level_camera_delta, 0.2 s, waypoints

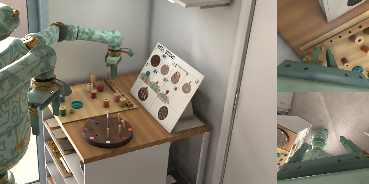R -244 720 1123, 0 100 0, -33 0 -94, 110. L -76 1003 2028, 1 100 0, -25 0 -97, 24. Base. Camera 1086, 2 47 88, 100 -5 0

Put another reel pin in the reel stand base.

R500500500500500500500 L501512500500501499500 B500500500
